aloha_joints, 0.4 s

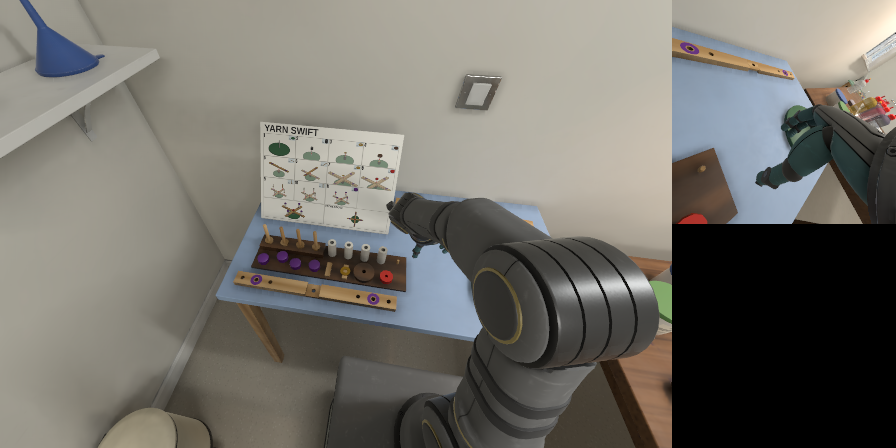R joints -22 10 -6 122 -47 51 112, 439 3 118, 1 1 -100, 44 -90 0, 65, tips 13 0 105, 18 78 105, 3 78 105. Torso joints 514. Base. Camera 16 172 682, 64 11 -76, 17 -99 0
[-0.384, 0.169, -0.113, 2.130, -0.827, 0.890, 1.951, 0.81, 0.013, 0.000, 0.105, 0.018, 0.078, 0.105, 0.003, 0.078, 0.105, 0.514, 0.000, 0.000, 0.000]

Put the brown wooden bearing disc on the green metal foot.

[-0.559, 0.269, 0.026, 2.072, -0.829, 0.957, 2.075, 0.81, 0.013, 0.001, 0.105, 0.018, 0.078, 0.105, 0.003, 0.078, 0.105, 0.514, 0.000, 0.000, 0.000]
